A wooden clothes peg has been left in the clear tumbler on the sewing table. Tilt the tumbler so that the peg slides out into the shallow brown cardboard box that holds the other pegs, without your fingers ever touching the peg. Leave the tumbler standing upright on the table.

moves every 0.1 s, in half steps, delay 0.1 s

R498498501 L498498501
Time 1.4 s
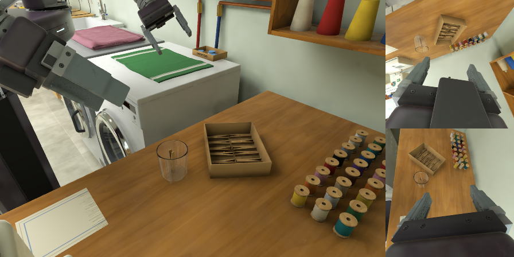C534 R470540328572567520560456433094e405440338 L486546432553567447585458531094e428445460

L496502499501502502500
L484520491506508506500
L467546480518520515500
L446574473533532522500
L432594476547544526500
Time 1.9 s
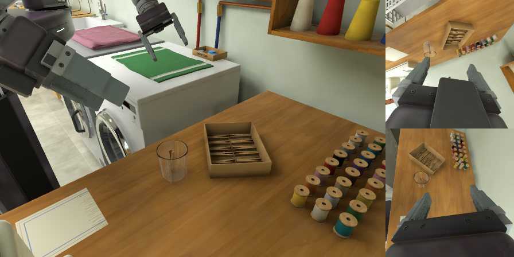C534 R470540328572567520560456433094e405440338 L480556428537579451592464513094e432447456

L424606489560556525500
L432604505572566517500
L455594516580576503500
L490578512580582486500e529556390
L526560491576588469500e510566380
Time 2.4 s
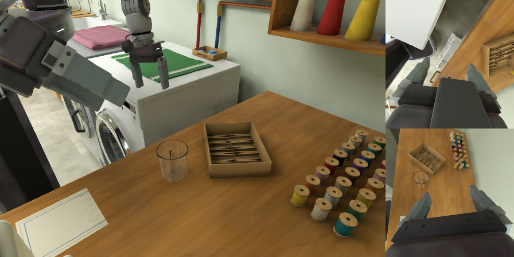C534 R470540328572567520560456433094e405440338 L466583429513599501578490438094e444459434

L556538450563594452500e492570376
L562522406546594445500e474572380
L549510364528592441500e459572387
L521502339511584443500e450568401
L493498337497576450500e448562419
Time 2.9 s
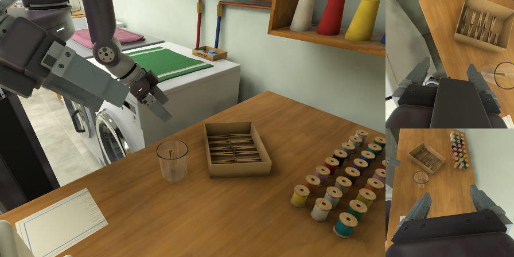C534 R470540327572567520560456433094e405440337 L479590400566575503502503400094e436478403

L470496356491566463500e452554438
L462496388489550474500e462540458
L471496430490532484500e474528475
L485498469493516492500e490514489
Le499506496
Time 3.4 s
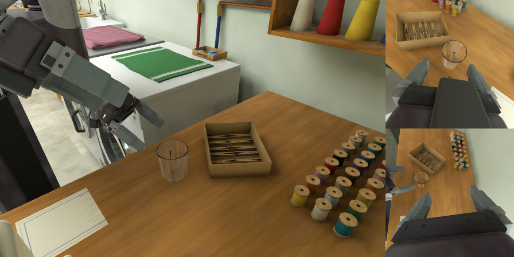C534 R470540327572567520560456433094e405440338 L472590374576558470463500407094e427487392

hold
hold
hold
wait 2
L498496505
hold
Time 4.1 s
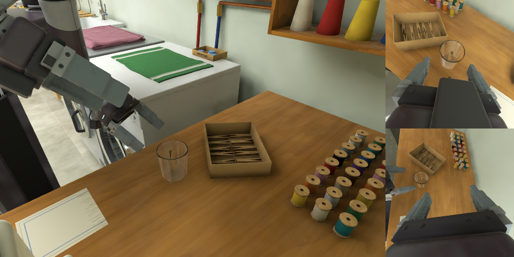C534 R470540327572567520560456433094e405440338 L472590374576558470463500407094e428487392

hold
L500500500
L510518492
L522540484
L532558482
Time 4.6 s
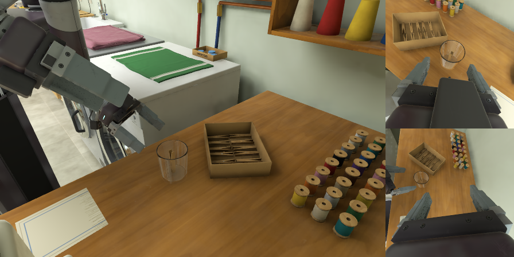C534 R470540327572567520560456433094e405440338 L474592373576558470463500407094e429492392

L538566482500500500500
L538562486
L530550489
L519536493
L511524496
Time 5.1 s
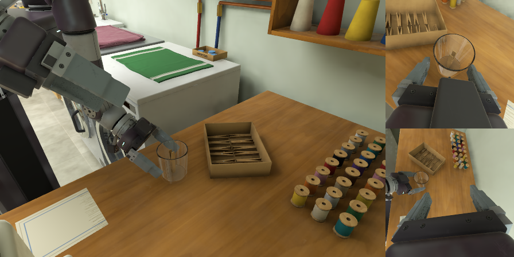C534 R470540327572567520560456433094e405440338 L484608368576558470463500407094e433508394

L506512498
hold
hold
L499498503500500500460
L499498503500500500460
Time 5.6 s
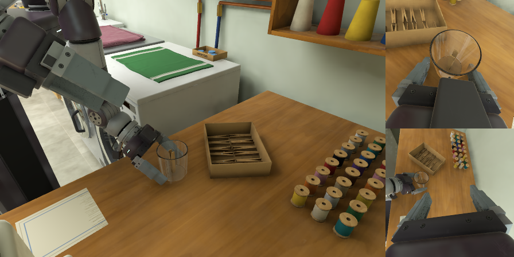C534 R470540327572567520560456433094e405440338 L485611367576558470463500407089e434510395

L499498503500500500460
L499498503500500500490
L499498503500500500490
L499498503500500500490
hold
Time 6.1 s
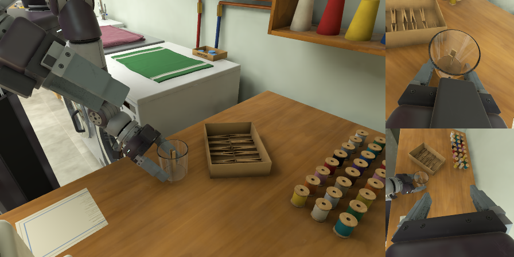C534 R470540327572567520560456433094e405440338 L485611367576558470463500407074e434510395

hold
hold
hold
L498478501
L501456502
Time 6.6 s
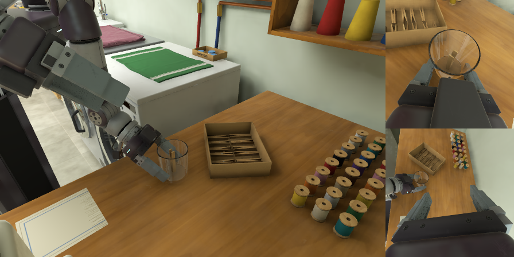C534 R470540327572567520560456433094e405440338 L485611368576558470463500407074e434508395

L504430501497498499500
L510414503493498498500
L528408507486494497500
L547412513478490493500
L562434518472486493500
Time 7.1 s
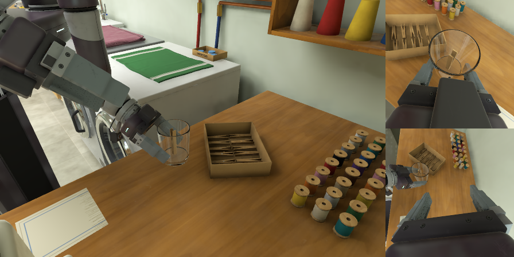C534 R470540327572567521560456433094e405440338 L489591369577555468466494406074e437490398

L567458521468486494500
L564476518466486493500
L557484518466488493500
L554488519466488493500
L553492517465490491500
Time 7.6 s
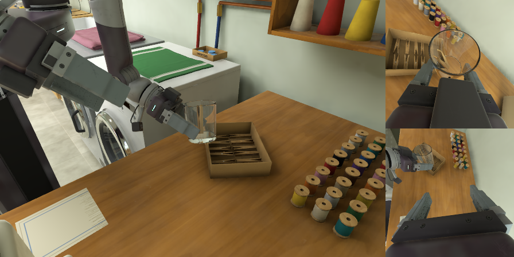C534 R470540327572567520560456433094e404440338 L507583373584541464477467409074e446493407

L551494518466492489500
L551494518467492491500
L548494517465492491500
L548496517465494491500
L548496517464496489500
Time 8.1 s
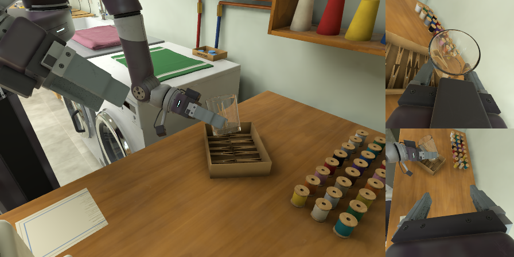C534 R470540327572567520560456433094e404440338 L522582378589522460480441422074e452506414

L546496515464498489500
L535496515472500493500
L526496512479500495500
L513494506488500496500
L501496504
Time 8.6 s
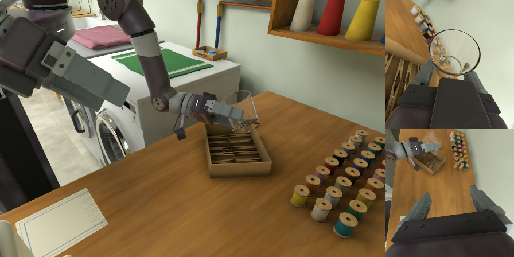C534 R470540327572567520560456433094e404440338 L532582381591505458476424440074e454517420

hold
hold
hold
hold
L498496501480498509500
L498496501458496519500
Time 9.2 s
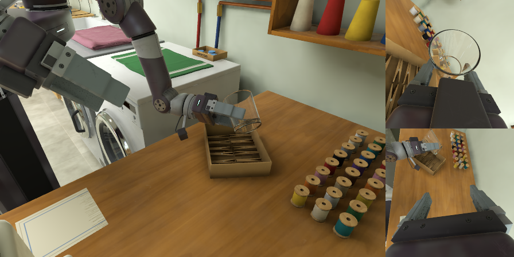C534 R470540327572567520560456433094e404440337 L532582381591505458477422442074e454517419

L498496501443496525500
L499496503434498528500
L499496503432498529500
L499496503432496531500
L496496501432496531500
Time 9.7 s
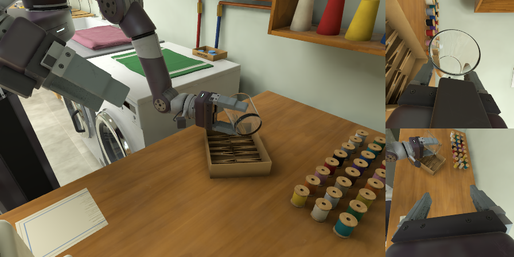C534 R470540327572567520560456433094e404440338 L532582381591505458503400495074e453517420

L496496501432496529500
L499496503437496527500
L499496503443498525500
L499496503451498522500
L499496503456498520500
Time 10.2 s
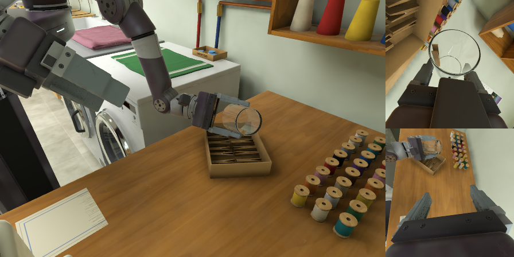C534 R470540327572567520560456433094e404440337 L532582381591505458528419551074e453517420

L498496501463498515500
L498496501472498512500e503500497
L498496501485498505500
L499496503
hold
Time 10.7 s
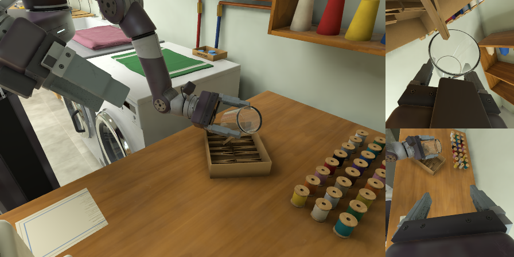C534 R470540327572567520560456433094e404440338 L532582381591504458535438570074e454517419

L497498503500500500500
L497498503504500499500
L498496501524502489500
L498496501549504476500
L499496503567504467500
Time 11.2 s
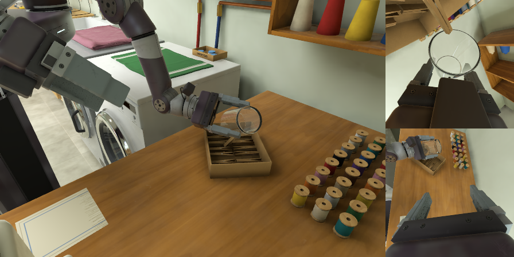C534 R470540327572567520560456433094e404440338 L532582381591505458532427561074e454517420

L499496503578504463500
L499496503582504462500
L496498501582504462500
L496496501584504461500
L499496503582504462500
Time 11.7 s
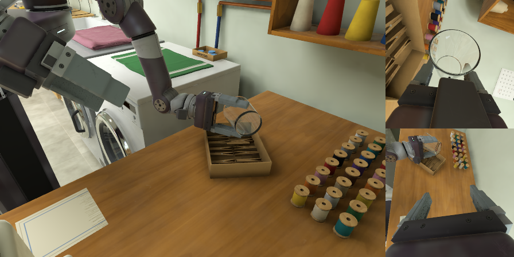C534 R470540327572567520560456433094e404440338 L532582381591505458497402482074e453517419

L499496503574504465500
L496496501566504470500
L484496497550504484500
L470496494532502499500
L458498490529502504500
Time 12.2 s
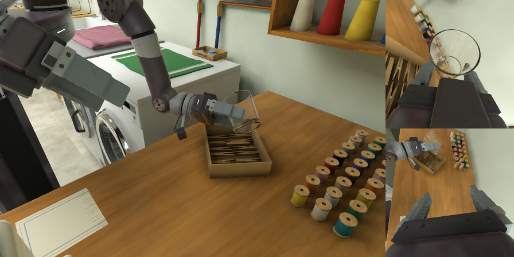C534 R470540327572567520560456433094e404440338 L530582380591508458478426436074e453513418

L450498486532502506500
L446498485532504507500
L446496485533506509500
L447498487535506509500
L447500487535506509500e482454466
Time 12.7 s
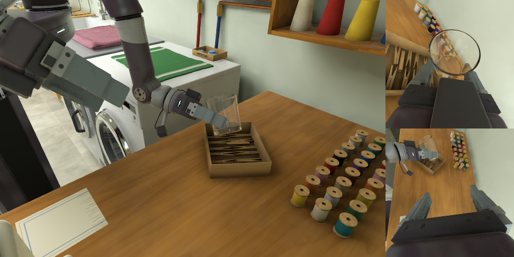C534 R470540327572567520560456433094e404440338 L517582376588527461479448417074e449499410

L444500486532508507500
L441500485532510507500
L440506486534512507500
L437510484534512505500
L433520484532514506500
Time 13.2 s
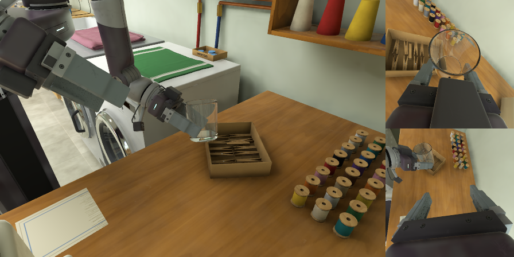C534 R470540327572567520560456433094e405440337 L501583372582546465473476407074e442490402

L428536483530514506500
L439560484527512505500
L454582489523510505500
L471580496511506502500
L485568501504502501500
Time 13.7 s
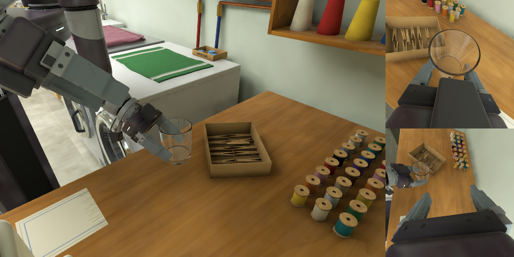C534 R470540327572567520560456433094e405440337 L486599367576558470464499407074e434500395

L492552503
L495534504
L497520503
L498508501
L498502501
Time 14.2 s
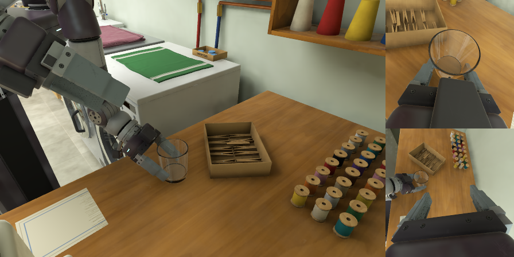C534 R470540327572567520560456433094e405440337 L485611367576558470463500407074e433510395

hold
hold
L499500503500500500520
hold
hold
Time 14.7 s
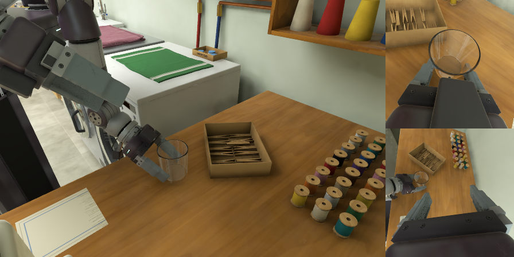C534 R470540327572567520560456433094e405440337 L485611367576558470463500407093e433510395

hold
L493492505
L484480508
L472462512
L461442516
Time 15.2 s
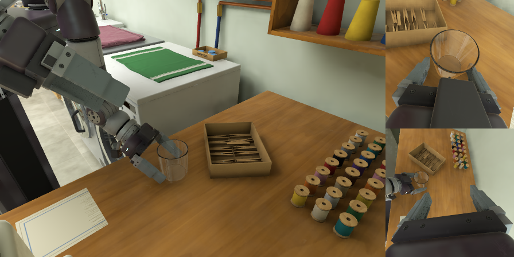C534 R470540327572567520560456433094e405440337 L483608368576558470463500407094e432505394

L455430518
L455426518
L458426519
L460424519
L467432516
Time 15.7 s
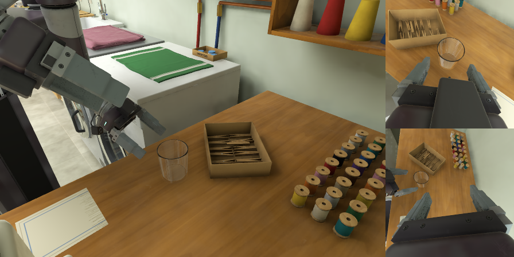C534 R470540327572567521560456433094e405440337 L471589373576558470463500407094e425485392

L474444511
L482464509
L493484505
hold
hold
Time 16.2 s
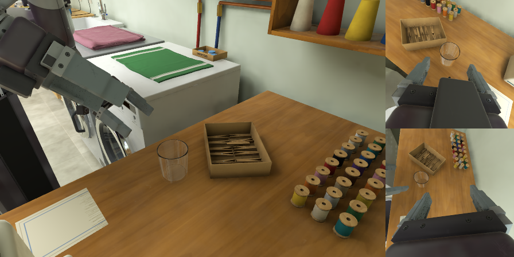C534 R470540327572567520560456433094e405440337 L466579375576558470463500407094e422477393

hold
hold
hold
hold
hold
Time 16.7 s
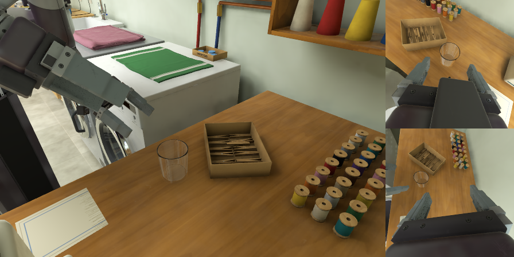C534 R470540327572567520560456433094e405440337 L466579375576558470463500407094e422477393

hold
hold
hold
hold
hold
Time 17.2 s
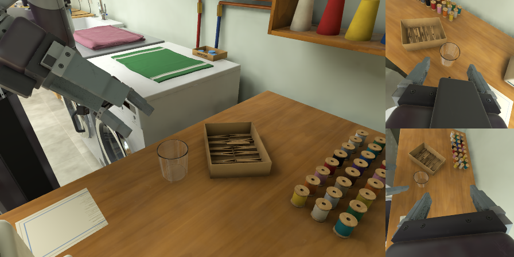C534 R470540327572567520560456433094e405440337 L466579375576558470463500407094e422477393

done
